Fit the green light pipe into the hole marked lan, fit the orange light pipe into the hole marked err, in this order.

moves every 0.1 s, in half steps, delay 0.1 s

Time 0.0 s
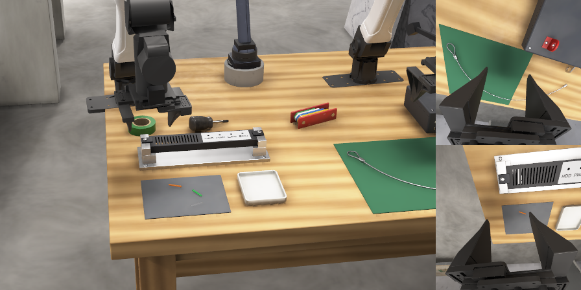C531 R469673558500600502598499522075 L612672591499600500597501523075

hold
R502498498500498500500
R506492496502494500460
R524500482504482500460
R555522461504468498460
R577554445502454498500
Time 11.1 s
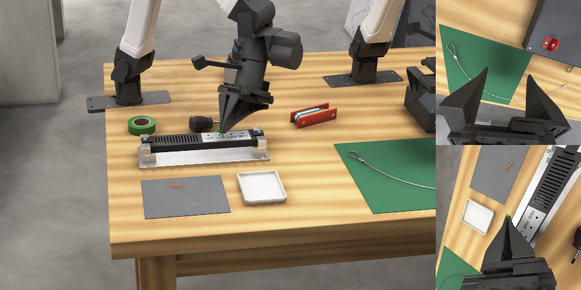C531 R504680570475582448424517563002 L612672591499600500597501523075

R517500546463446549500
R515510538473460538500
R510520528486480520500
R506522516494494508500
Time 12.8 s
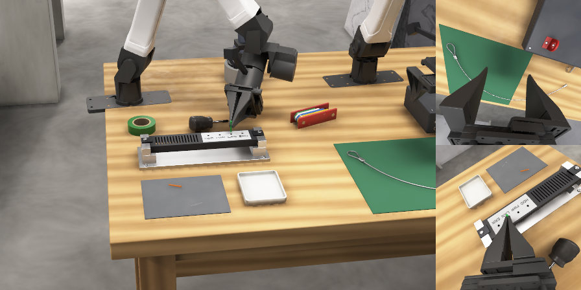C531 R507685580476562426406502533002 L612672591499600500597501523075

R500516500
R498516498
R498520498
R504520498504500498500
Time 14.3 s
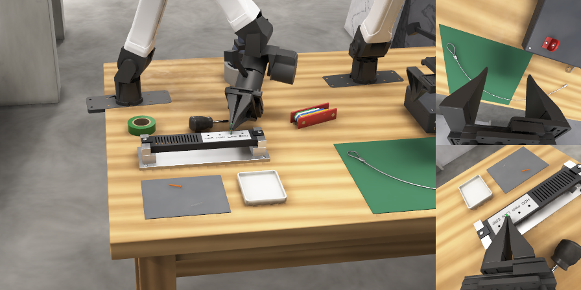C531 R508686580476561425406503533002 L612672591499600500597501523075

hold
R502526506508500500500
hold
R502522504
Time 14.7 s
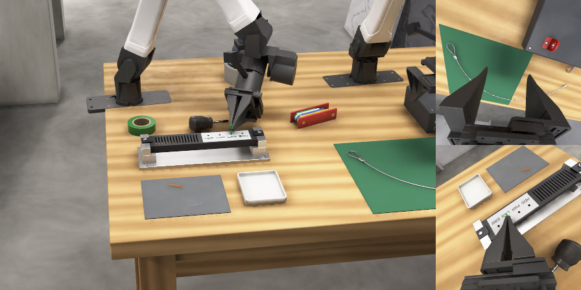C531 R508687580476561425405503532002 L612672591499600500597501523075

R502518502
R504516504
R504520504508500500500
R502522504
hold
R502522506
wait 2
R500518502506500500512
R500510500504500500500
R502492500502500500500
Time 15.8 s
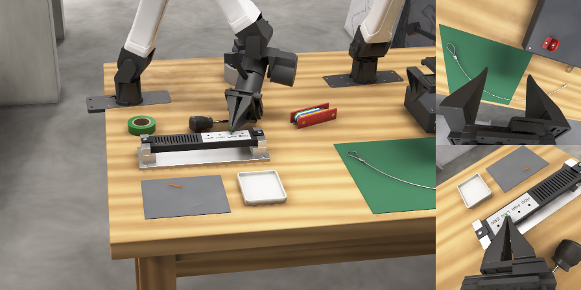C531 R508687579475561425406502533012 L612672591499600500597501523075

R504472500506502496500
R504462498520506492500
R502460498536512487500
R500464498554516483500
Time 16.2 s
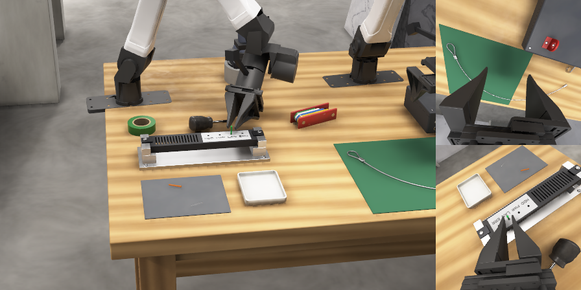C531 R507683580474568431406499535014 L612672591499600500597501523075

R500472500566516477500
R500476502573516471500
R502480502569514465492
R502482502559512463500
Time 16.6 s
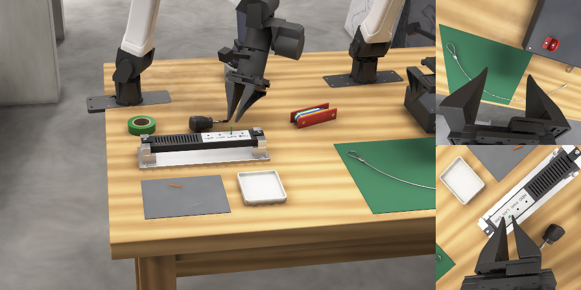C531 R507680580478591465410495544014 L612672591499600500597501523075

R502486502547510467500
R504496500530506475500
R504504496516502482500
R502504496
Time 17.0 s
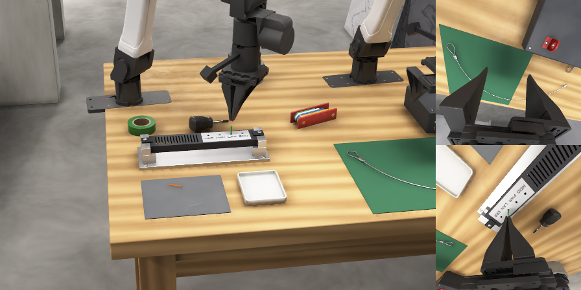C531 R507680580496600499413497549002 L612672591499600500597501523075

hold
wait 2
R500502498
R498504498502500498500
R498512498504500500500
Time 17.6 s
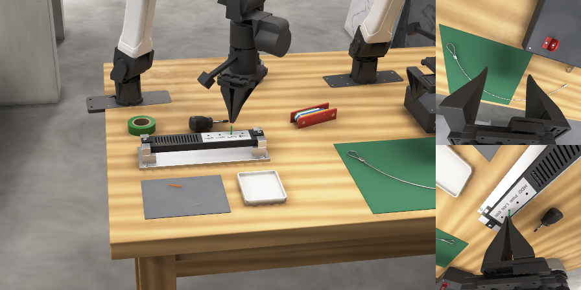C531 R508681580499600502413498550002 L612672591499600500597501523075

R496520500504500502500
R496522500
R498522500
R498524502506500502500
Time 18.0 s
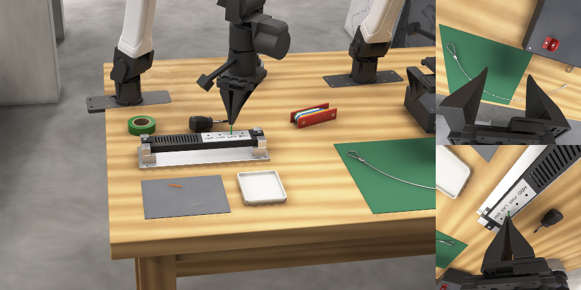C531 R507683580499600502413498550002 L612672591499600500597501523075

R496528504
R496530506506500502500
R496532508508500502500
R494538510510500504500
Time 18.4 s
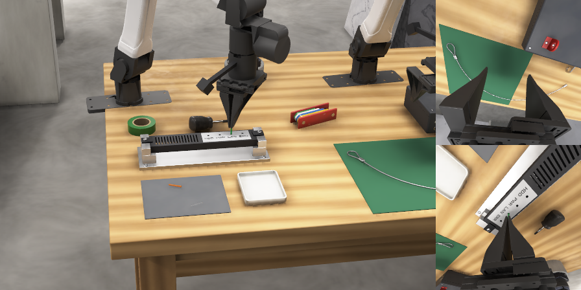C531 R507684580498600503413497550002 L612672591499600500597501523075

R494540512
R494538514510500504500
R492540516512500504500
R490542516
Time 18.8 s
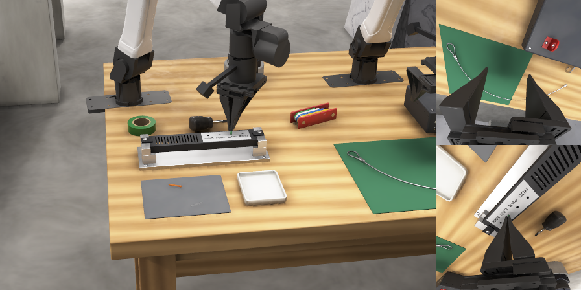C531 R507686580498600504413497550002 L612672591499600500597501523075

R492544516
R492546516
R492548516
R490550518514500506500
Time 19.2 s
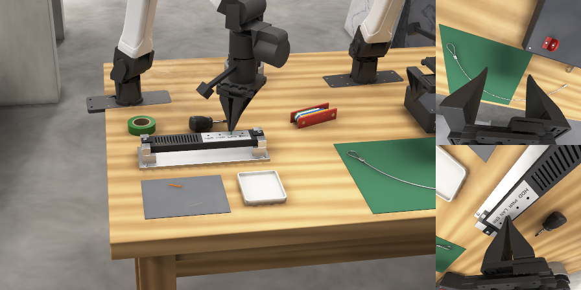C531 R507686580498600504413497550002 L612672591499600500597501523075

R490548520
R490546522516500506500
R488546524
hold
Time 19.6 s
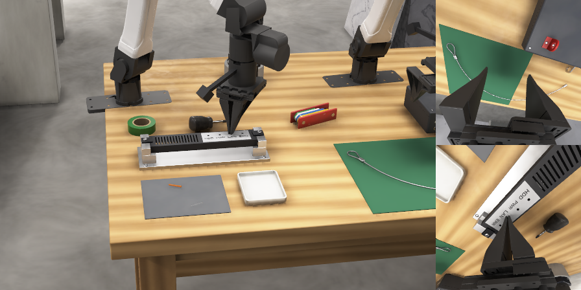C531 R507688580498600504413496550002 L612672591499600500597501523075

R488546524518500506500
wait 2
R494518512510500502500
R498494502504502500500
R496486496504508500500
R492482490502520500520
R481484470500544500500
R465488451500568502500
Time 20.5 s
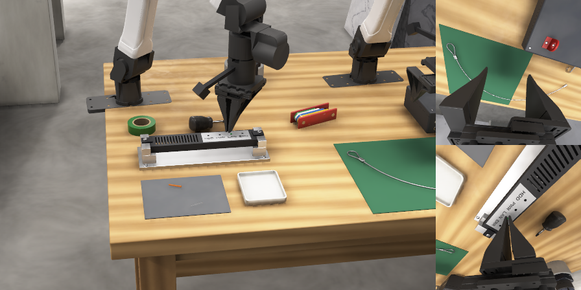C531 R505686579497600504418495557015 L612672591499600500597501523075

R445496429500590502500
R429504415500602504500
R424512409500608504500
R422522409500608504500
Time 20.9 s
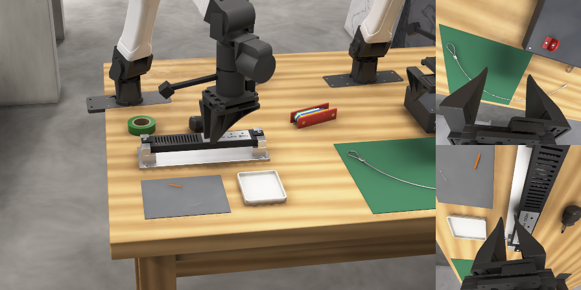C531 R495685564499600503466496594022 L612672591499600500597501523075

R427534417500600504500
R437542427500584504500
R453544453502554504500
R468542475502528502500
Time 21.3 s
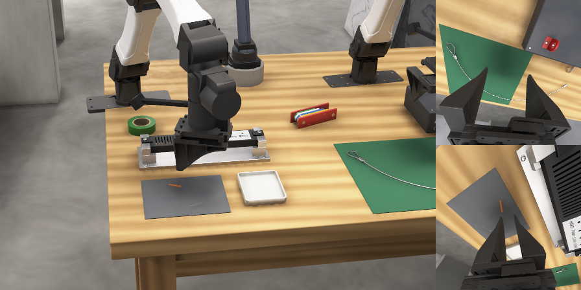C531 R482691549499600503527498596022 L612672591499600500597501523075

R482530488502512502500
R492518494
hold
hold
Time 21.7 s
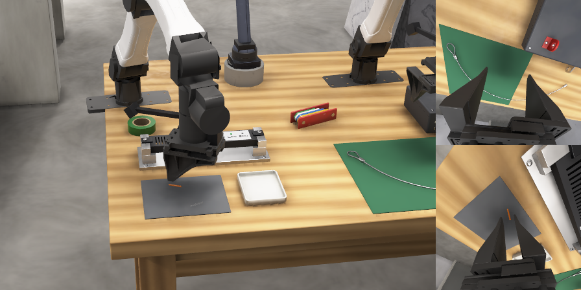C531 R480694547499600503534497594022 L612672591499600500597501523075

R498514498
R498516500502502502500
R500520500502500502500
R502524500
R502530502502500502500
R502532504502498502500
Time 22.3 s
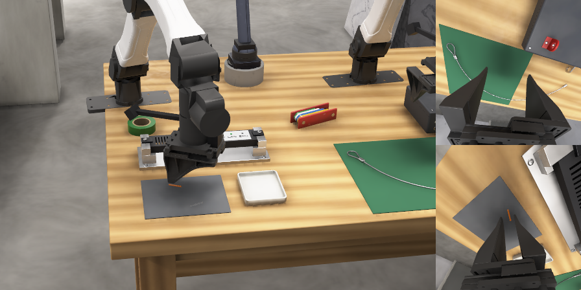C531 R480696547499600503533497594022 L612672591499600500597501523075

R502530504
R502524504
R502524504
R502524504
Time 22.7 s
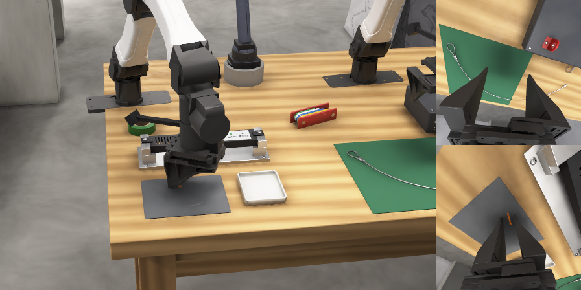C531 R480698547499600503533497594022 L612672591499600500597501523075

R504522504
hold
hold
R502522504504500500484
